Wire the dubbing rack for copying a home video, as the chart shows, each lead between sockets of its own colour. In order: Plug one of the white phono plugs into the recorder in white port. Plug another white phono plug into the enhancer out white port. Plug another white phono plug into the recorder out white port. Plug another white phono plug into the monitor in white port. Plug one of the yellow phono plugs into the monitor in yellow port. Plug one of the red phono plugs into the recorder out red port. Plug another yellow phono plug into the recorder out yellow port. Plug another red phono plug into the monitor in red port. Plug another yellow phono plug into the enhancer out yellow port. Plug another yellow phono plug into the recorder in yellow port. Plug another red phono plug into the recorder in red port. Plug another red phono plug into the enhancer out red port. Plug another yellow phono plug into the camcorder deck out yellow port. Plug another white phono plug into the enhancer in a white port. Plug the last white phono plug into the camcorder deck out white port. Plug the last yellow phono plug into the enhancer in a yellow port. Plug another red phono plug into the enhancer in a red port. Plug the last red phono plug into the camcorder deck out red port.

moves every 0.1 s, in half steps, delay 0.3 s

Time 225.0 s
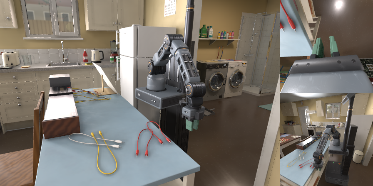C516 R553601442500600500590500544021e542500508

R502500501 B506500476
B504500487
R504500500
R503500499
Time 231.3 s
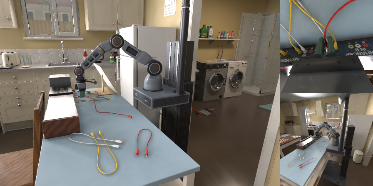C516 R392599564501600500539500408010e459500569

hold
hold
R489500523
R477502547
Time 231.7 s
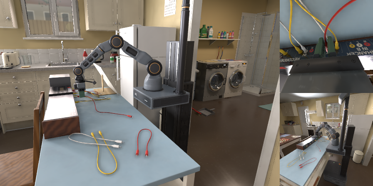C516 R391599564501600500539500408010e459500569

R470504563500502500500
R469506565
R472516555
R479530539
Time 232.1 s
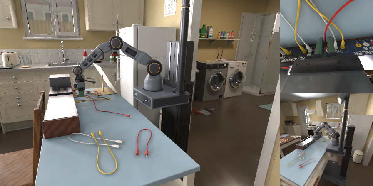C516 R387600572501600500539500408010e457503573

R487532518
R494526503
R498514499
R500506500
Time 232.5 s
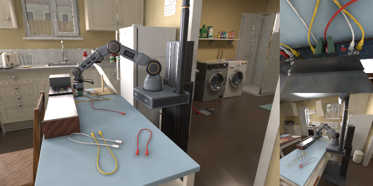C516 R382605581501600500539500408010e453510577

R500502500
hold
hold
hold
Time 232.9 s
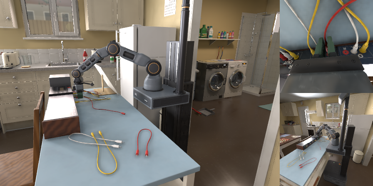C516 R382607581501600501539500408010e453512577

hold
R498500499
R495500497
R491500495
R490500497
R490500497
R490500497
